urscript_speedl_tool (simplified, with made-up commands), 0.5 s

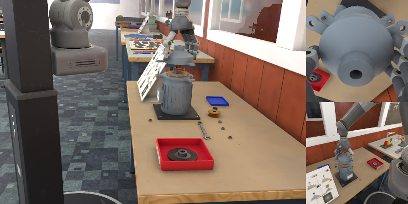R 130 204 1356, 0 100 -1, 81 0 58, 125, tips 0 -76 177, 30 66 179, 0 72 178, -30 65 179. Base. Camera 488, 1 31 95, 100 -4 0

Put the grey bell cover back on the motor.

speedl(in_tool([0.000, 0.000, 0.018, 0.01, 0.01, 0.00]), a=5)
rq_move(71)
set_thumb([0.000, 0.000, 0.000])
set_index([0.000, 0.000, 0.000])
set_middle([0.000, 0.003, 0.000])
set_ring([0.000, 0.000, 0.000])
set_base([0.000, 0.000, 0.000])
